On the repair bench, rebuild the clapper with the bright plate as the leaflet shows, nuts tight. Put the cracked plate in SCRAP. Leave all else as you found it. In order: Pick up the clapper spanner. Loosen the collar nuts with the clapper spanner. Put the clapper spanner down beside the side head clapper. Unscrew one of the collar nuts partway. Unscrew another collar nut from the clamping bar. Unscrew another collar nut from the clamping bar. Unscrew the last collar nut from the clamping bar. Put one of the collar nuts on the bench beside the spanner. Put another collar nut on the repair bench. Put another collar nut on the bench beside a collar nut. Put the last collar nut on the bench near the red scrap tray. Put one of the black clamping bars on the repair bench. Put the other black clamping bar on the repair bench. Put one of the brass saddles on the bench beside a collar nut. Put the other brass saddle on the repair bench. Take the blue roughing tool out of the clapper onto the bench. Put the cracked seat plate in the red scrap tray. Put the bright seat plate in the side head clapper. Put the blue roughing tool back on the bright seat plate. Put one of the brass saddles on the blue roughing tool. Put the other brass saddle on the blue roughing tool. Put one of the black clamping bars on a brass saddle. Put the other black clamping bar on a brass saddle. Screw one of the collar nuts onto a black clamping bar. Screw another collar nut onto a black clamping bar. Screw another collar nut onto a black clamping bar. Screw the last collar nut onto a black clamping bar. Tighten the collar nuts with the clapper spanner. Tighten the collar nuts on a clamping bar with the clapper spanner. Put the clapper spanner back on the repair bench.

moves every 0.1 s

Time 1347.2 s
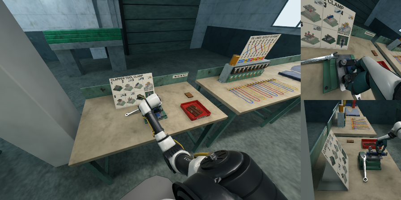C540 R506643385487599506535499594016t515525625i515568626m507544570r490541563l479539556e533628291

R497498500499442488500r500500502l501500502
R497499499502442487500m500500502
R498499498505443488500m500500502r500499501l500500502
R498499497507442489500r500499501
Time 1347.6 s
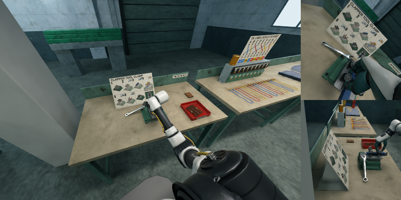C540 R505643385503600502459500591015t515526625i515568626m506544572r490541565l479539558e545625296

R499498497508442492500m500500502
R500498497508442494500
R501498497507447497500
R501499498504465499500
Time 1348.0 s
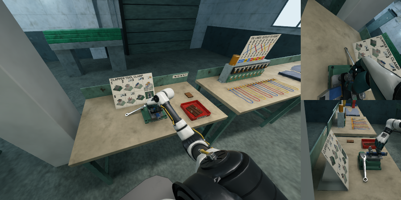C540 R505643385506598520404501527015t515526625i515568626m506544574r490540566l478539560e555619302

R500499499501485500500
hold
hold
hold
